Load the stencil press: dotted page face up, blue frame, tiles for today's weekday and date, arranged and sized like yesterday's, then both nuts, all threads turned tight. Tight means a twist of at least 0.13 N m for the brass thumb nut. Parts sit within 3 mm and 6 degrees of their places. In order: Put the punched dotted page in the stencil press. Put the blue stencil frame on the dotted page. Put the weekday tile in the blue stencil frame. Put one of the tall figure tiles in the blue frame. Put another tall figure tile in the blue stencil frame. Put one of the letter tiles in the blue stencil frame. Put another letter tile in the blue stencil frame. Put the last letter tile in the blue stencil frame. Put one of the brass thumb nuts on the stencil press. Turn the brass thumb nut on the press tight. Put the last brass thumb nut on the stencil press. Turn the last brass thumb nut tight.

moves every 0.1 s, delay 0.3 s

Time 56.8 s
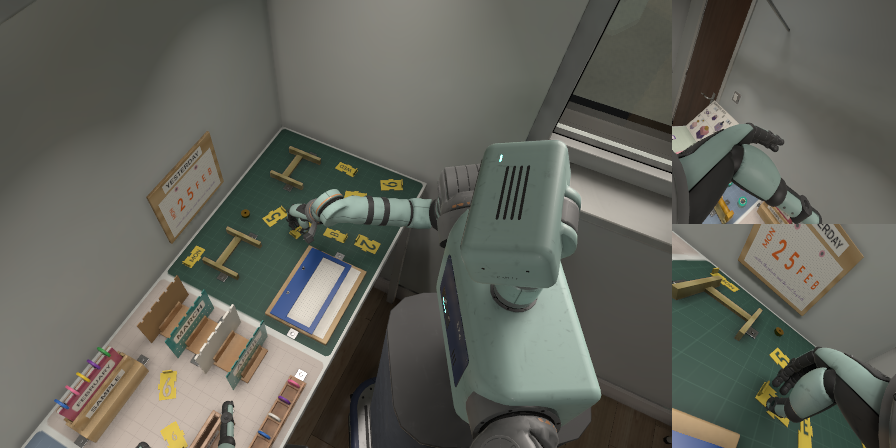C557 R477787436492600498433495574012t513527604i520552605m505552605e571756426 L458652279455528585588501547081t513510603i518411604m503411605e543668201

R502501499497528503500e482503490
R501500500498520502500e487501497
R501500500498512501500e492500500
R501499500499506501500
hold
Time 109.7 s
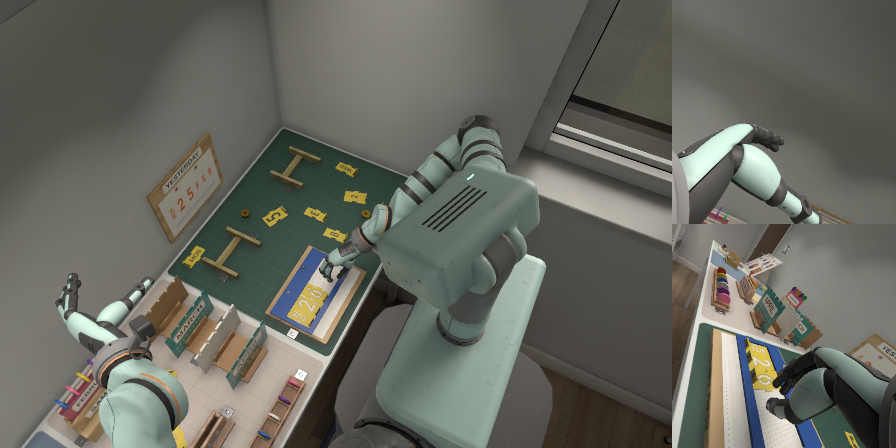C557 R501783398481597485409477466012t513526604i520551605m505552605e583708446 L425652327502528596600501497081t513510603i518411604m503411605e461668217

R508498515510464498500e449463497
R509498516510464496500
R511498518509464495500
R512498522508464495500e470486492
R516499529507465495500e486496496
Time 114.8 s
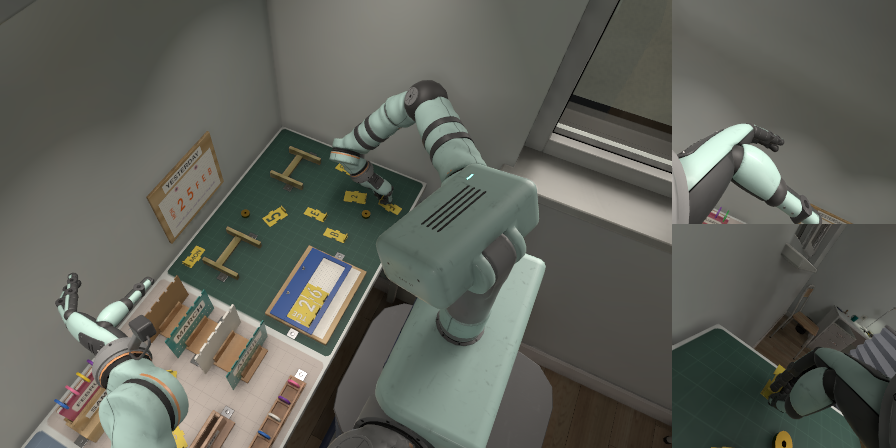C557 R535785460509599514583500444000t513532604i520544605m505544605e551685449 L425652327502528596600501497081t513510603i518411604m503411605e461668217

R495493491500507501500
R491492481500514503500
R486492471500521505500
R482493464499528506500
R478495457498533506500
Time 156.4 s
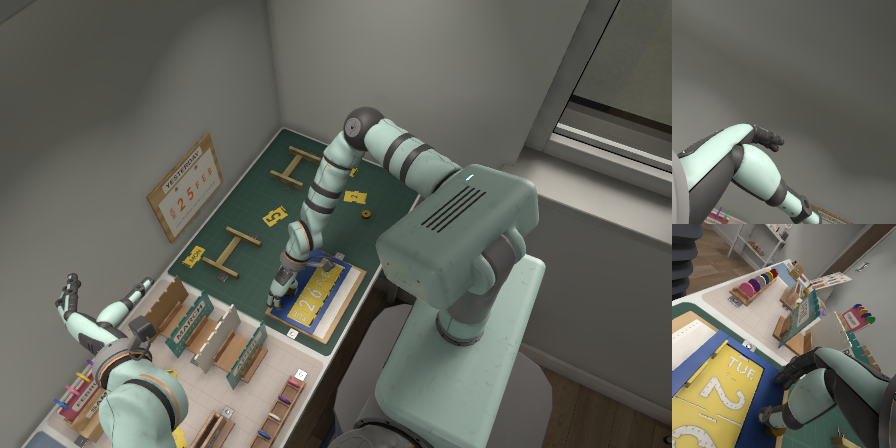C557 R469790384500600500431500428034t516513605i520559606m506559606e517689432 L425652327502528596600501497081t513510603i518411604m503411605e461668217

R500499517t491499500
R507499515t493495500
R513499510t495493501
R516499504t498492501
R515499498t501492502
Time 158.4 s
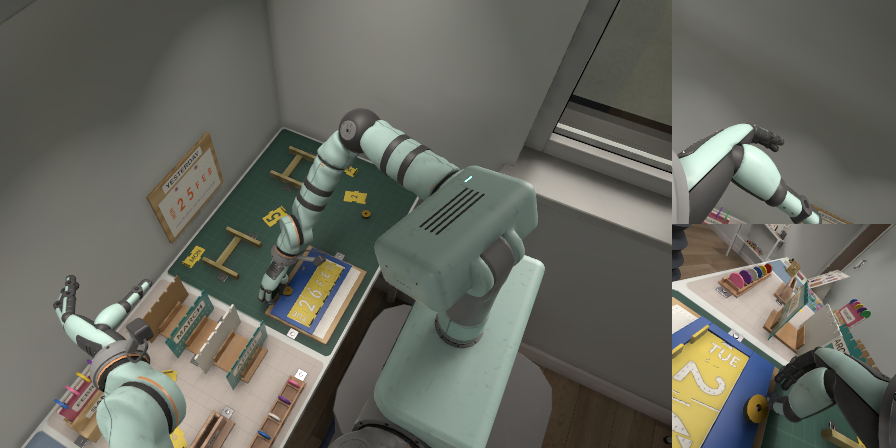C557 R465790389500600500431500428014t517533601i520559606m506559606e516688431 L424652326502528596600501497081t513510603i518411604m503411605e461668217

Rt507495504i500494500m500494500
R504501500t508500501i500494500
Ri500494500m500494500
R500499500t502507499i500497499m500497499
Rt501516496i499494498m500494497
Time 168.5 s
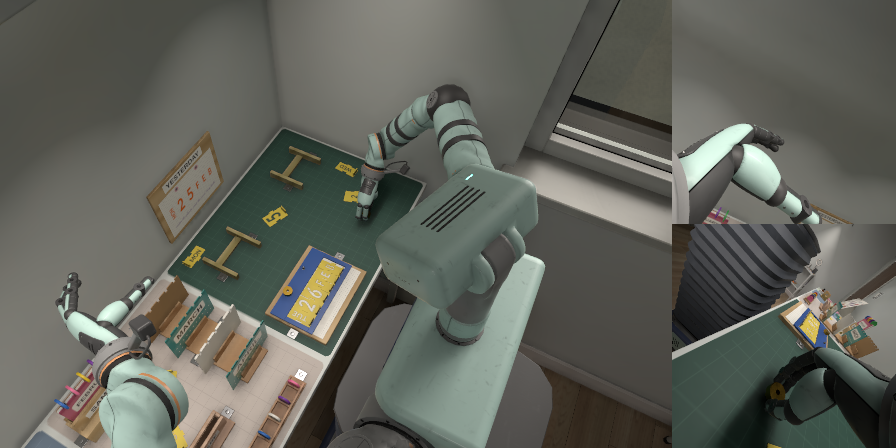C557 R524794453500600499452500412018t513524604i520556605m505554605e563690450 L425652327502528596600501497081t513510603i518411604m503411605e461668217

hold
Rt500510497i500495499
hold
Rm500494498
R500497499i499495499
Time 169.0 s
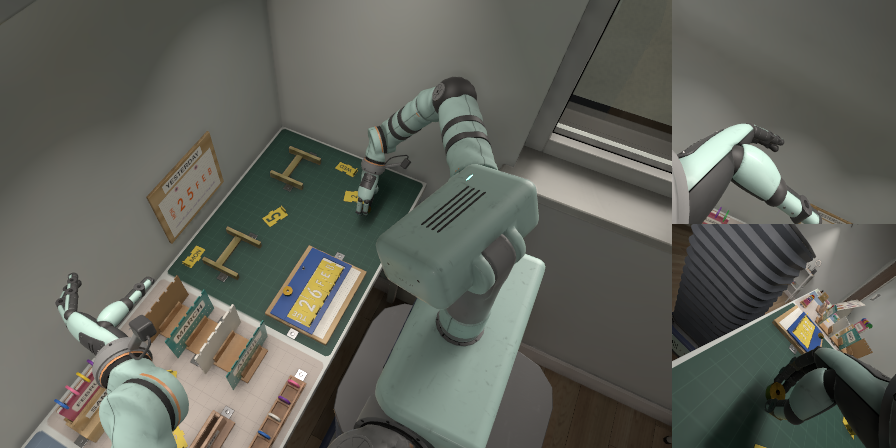C557 R524788453500600499452500412018t513524604i520556605m505554605e566685450 L425652327502528596600501497081t513510603i518411604m503411605e461668217

R499495498
R497493496500501501500
R492490490500502501500
R485489483500503500500
R477490476500504500500
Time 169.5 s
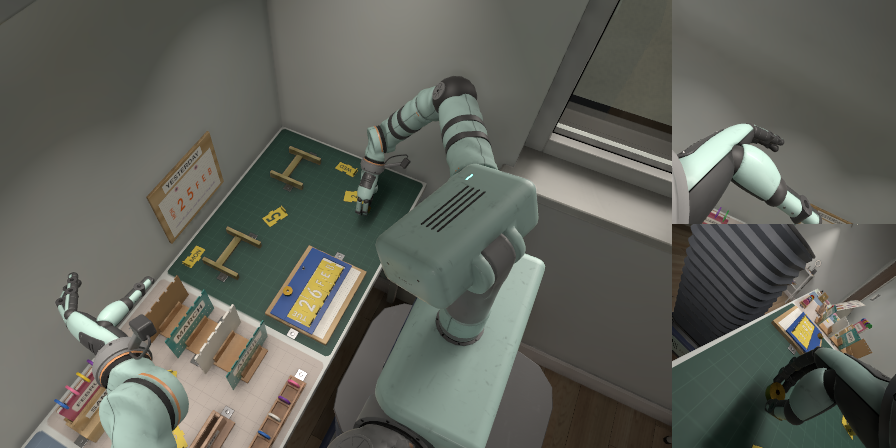C557 R523787453500600499452500412017t513524604i520555605m506554605e566685450 L425652327502528596600501497081t513510603i518411604m503411605e461668217

R471491469500505500500
R467494465500506500500
R466496464500506501500
R466498464500506501500
R466498464500506501500
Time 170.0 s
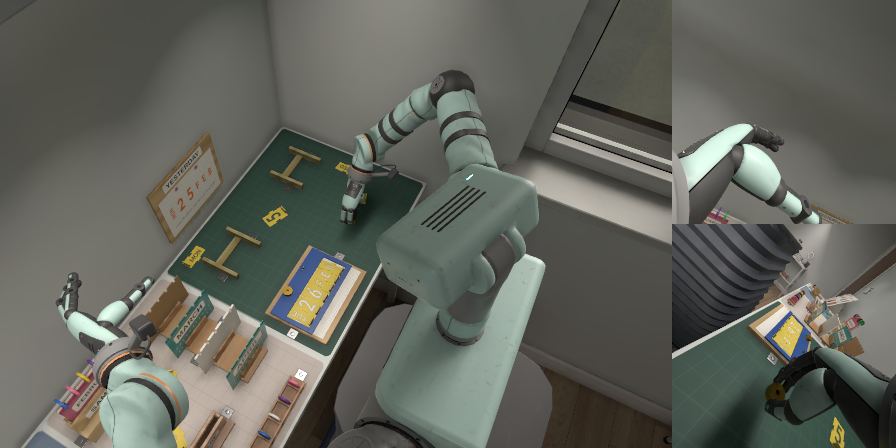C557 R511783441500600500446500416017t513524604i520555605m506554605e563680450 L425652327502528596600501497081t513510603i518411604m503411605e461668217

R466498463500506501500
R467499464500506501500
R470502468500505501500
R475504472500505501500
R481505480500504501500
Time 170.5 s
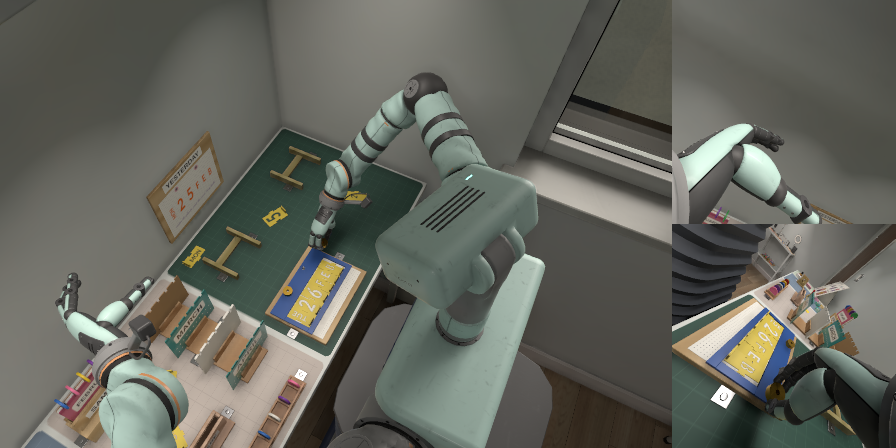C557 R492782421499600500436500423017t513524604i520555605m506554605e549680448 L425652327502528596600501497081t513510603i518411604m503411605e461668217

R489506487
R495505494
R500503499
hold
R501499500
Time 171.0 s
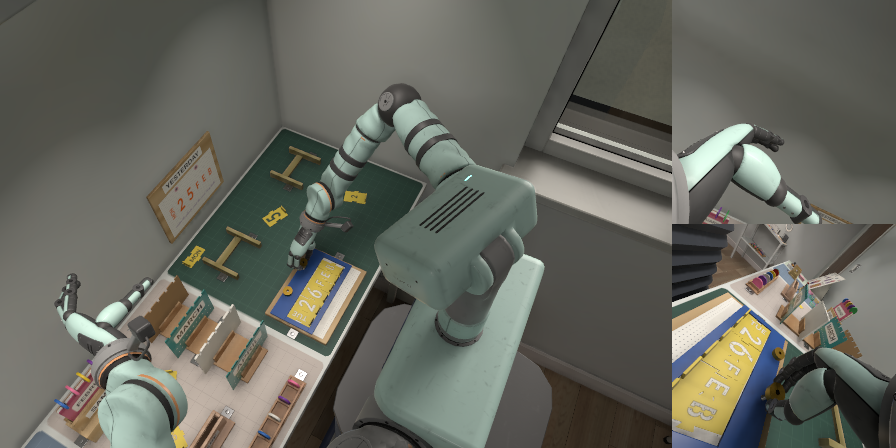C557 R481785409499600500431500427017t513524604i520555605m506554605e536684444 L425652327502528596600501497081t513510603i518411604m503411605e461668217

hold
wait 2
R501500500500501499500
R502502500
R502504500500500499500
R501505500
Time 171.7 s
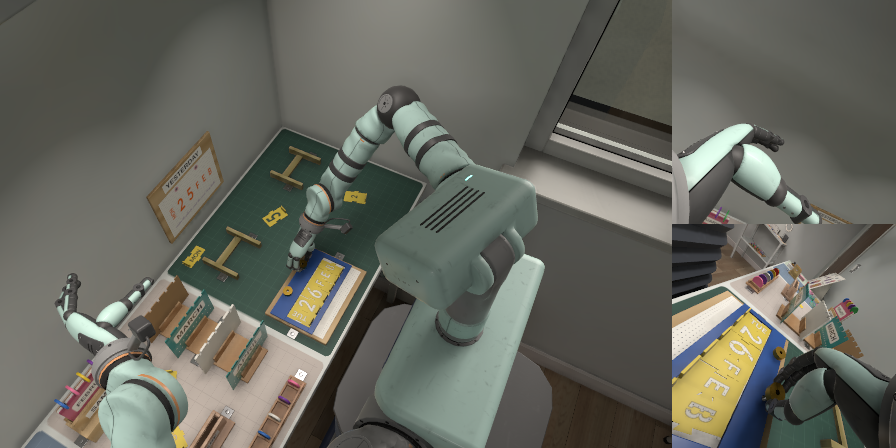C557 R480787409499600500431499427017t513524604i520555605m506554605e536685444 L425652327502528596600501497081t513510603i518411604m503411605e461668217

R501504500
R501502500500501500500
R501500500500507500500
R501500500500515500500
R501500500500524500500
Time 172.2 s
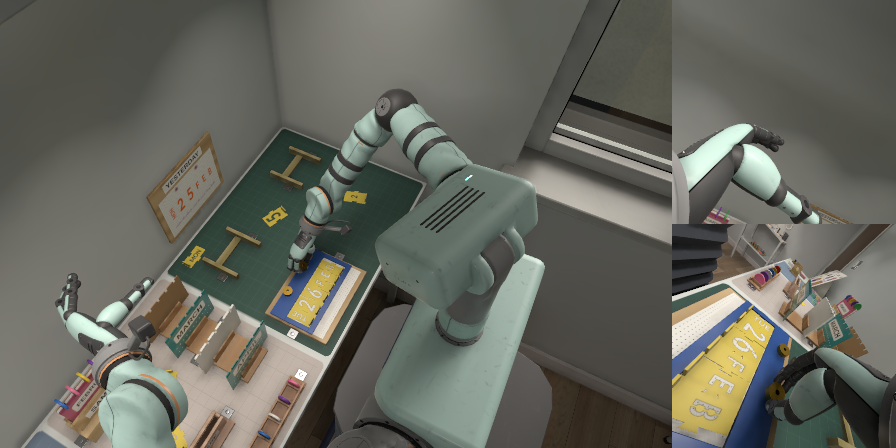C557 R481789409500600500431500428017t513524604i520555605m506554605e535687443 L425652327502528596600501497081t513510603i518411604m503411605e461668217

R501500500501530500500
R502500500501526500500
R502500500500519500500e503504501
R501500500500511500500
hold
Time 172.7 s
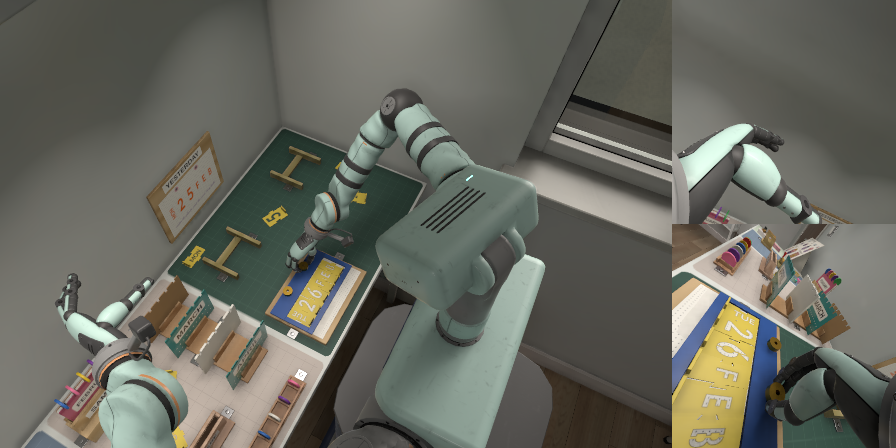C557 R481790409501600500411501455017t512524604i520554605m506553605e538688445 L425652327502528596600501497081t513510603i518411604m503411605e461668217

hold
R501499500
hold
hold
R501499500
hold
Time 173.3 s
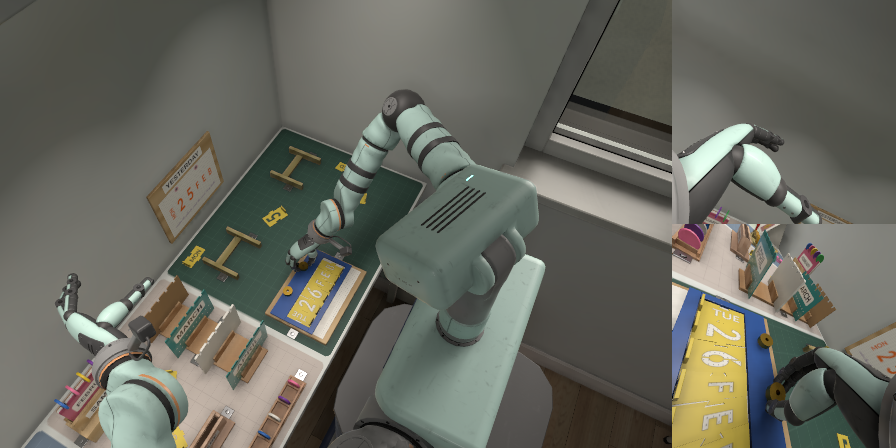C557 R481789409501600500404501472017t512524604i520555605m506553605e539688445 L425652327502528596600501497081t513510603i518411604m503411605e461668217

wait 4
Rt500505499i500498499m500498499
Rt500499500i500501500m500501500
R501500501
Rt500498500i500502500m500502500
Rt500498500i500502500m500502500
Rt500497500i500503500m500503500
Rt500498500i500502500m500502500
Ri500501500m500502500
hold
hold
R499498501
R496497503500500501500
R497498499
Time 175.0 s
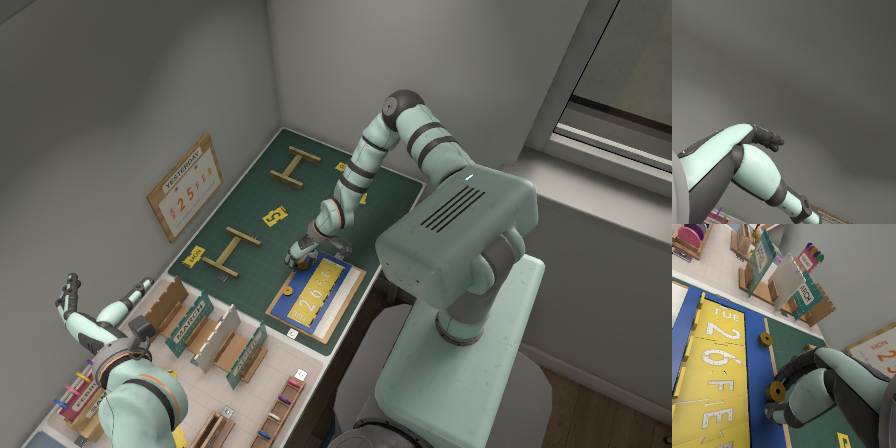C557 R481790409501600500404501472026t512520604i520559605m506558605e539689445 L425652327502528596600501497081t513510603i518411604m503411605e461668217

R501499490
R500499485t501500500
R495498485
R490498489t503503500
R486499494
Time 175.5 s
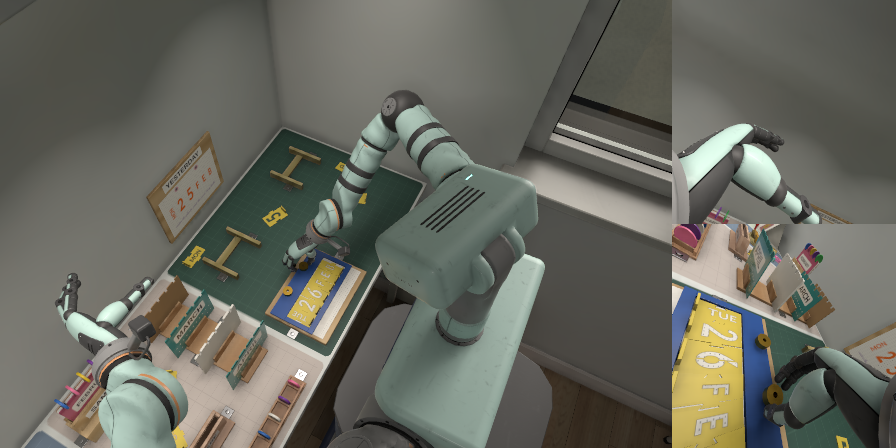C557 R480790408500600500404500472028t511518604i520559605m506559605e538689445 L425652327502528596600501497081t513510603i518411604m503411605e461668217

R486499501t501506499
R488499508t499506499
R493499514t496505499
R500499516
R507499515t494499500
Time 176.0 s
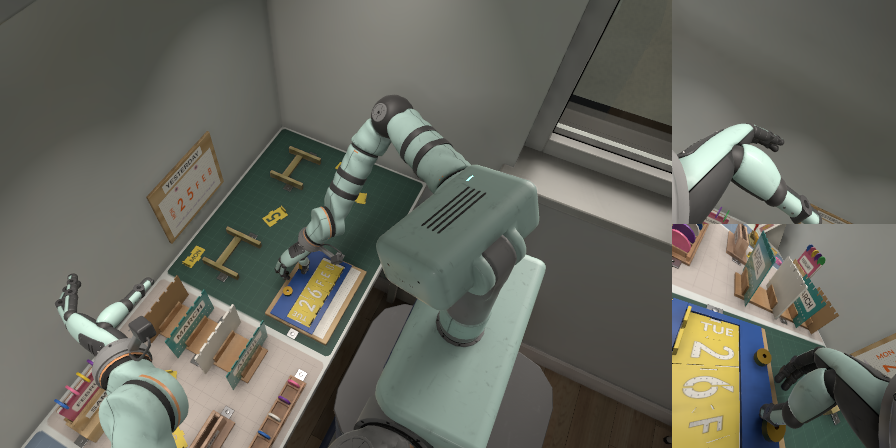C557 R474789404500600500404500472028t517518605i520559605m506559605e532690442 L425652326502528596600501497081t513510603i518411604m503411605e461668217

R512499512t495496500
R515499505t497494501
R516500498t499493501
R513499492t501493502
R509499488t503494501
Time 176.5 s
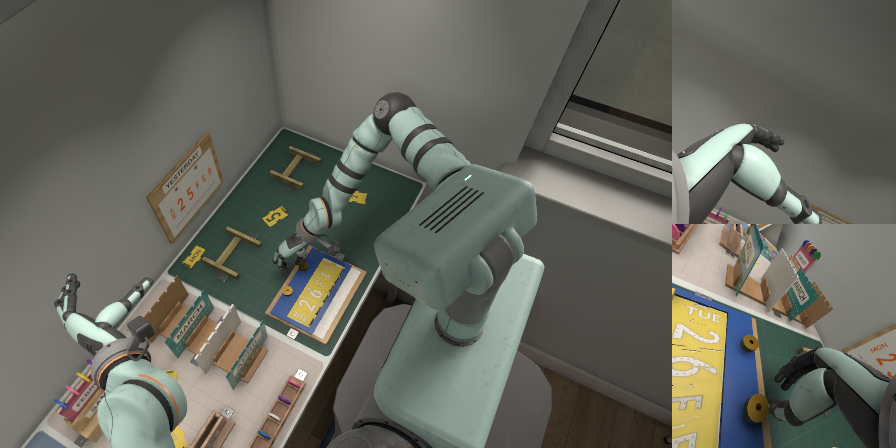C557 R474789411500600500404500472020t511526603i520559605m506559605e535689443 L425652327502528596600501497081t513510603i518411604m503411605e461668217

R502499486t505496501
R496499486t505499501e488501495
R491499490t505502500
R487499495t504505500
R487498501t502507499
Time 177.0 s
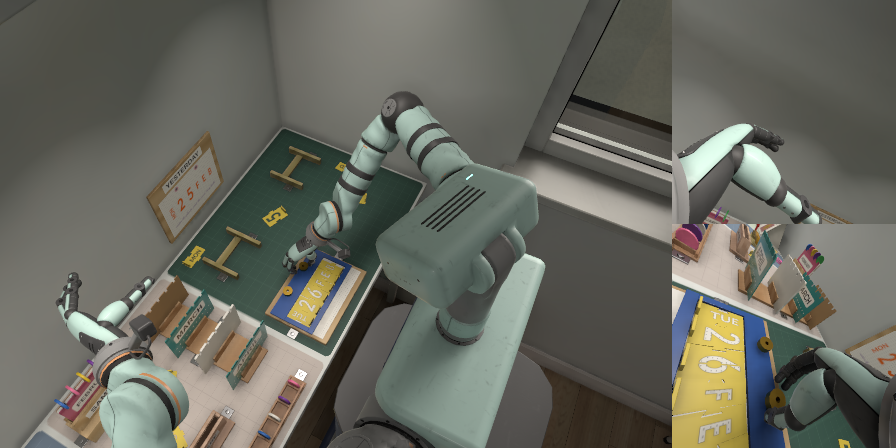C557 R479790407500600500404500472031t509515605i520559605m506559605e538690445 L425652327502528596600501497081t513510603i518411604m503411605e461668217

R489498508t499508499
R493499513t496508499
R498499516
R505499516t491501500
R512499513t492497500
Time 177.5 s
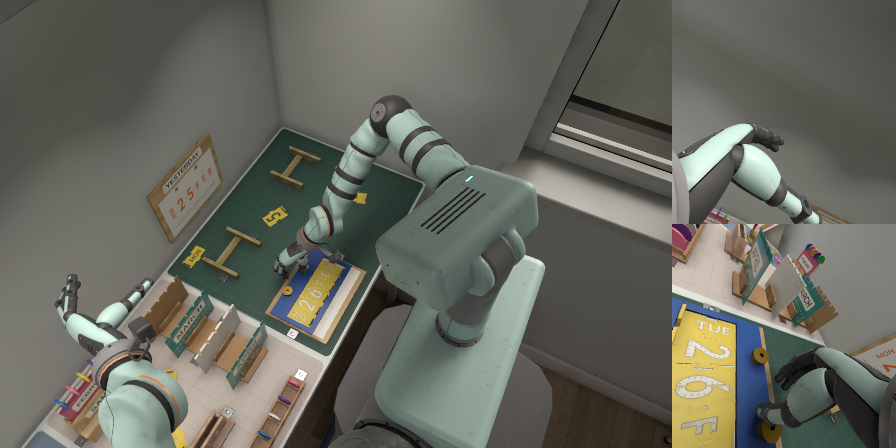C557 R474790405500600500404500472029t521517605i520559605m506559605e532689442 L425652326502528596600501497081t513510603i518411604m503411605e461668217

R516500506t493494501
R517500499t496491502
R514499493t499490502
R509499488t503491502
R502499486t505494501
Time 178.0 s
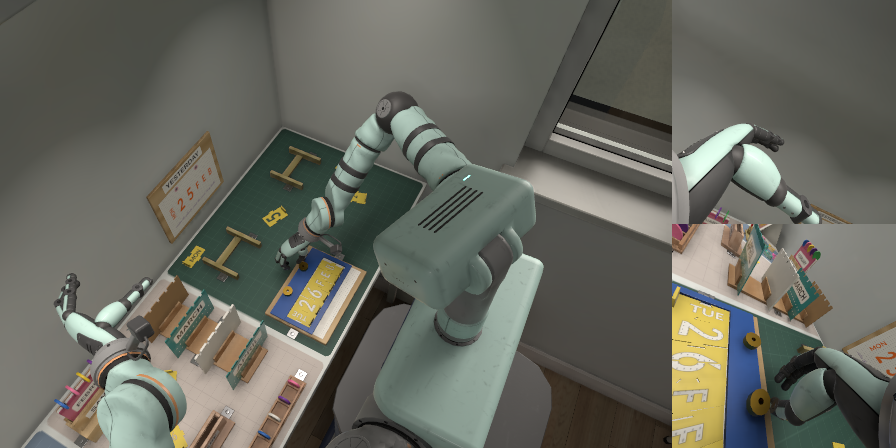C557 R476790411500600500404500472019t510527603i520559605m506559605e537689444 L425652327502528596600501497081t513510603i518411604m503411605e461668217

R496499486t506498500
R491499490t506501500
R487499496t505505500
R487498502t503507499
R489498508t500509499
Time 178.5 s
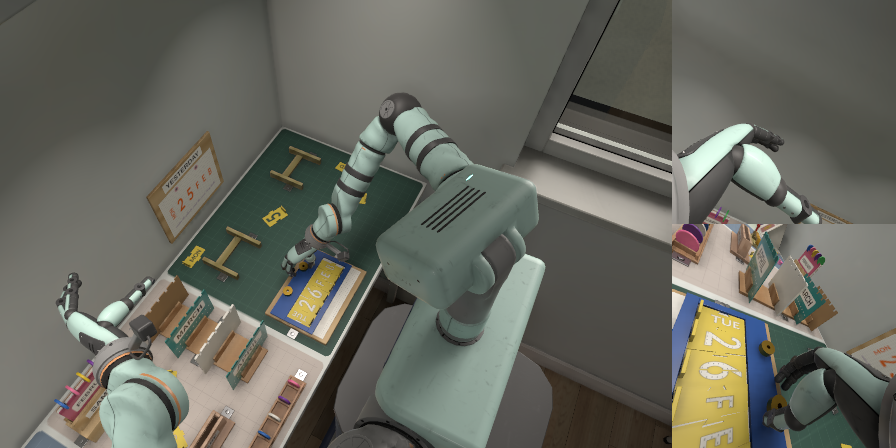C557 R479790405500600500404500472033t509513605i520559605m506559605e537690444 L425652327502528596600501497081t513510603i518411604m503411605e461668217

R493499513t496509499
R498499517t493507499
R505499516t489502500
R512499513t491498500
R516499506t493494501
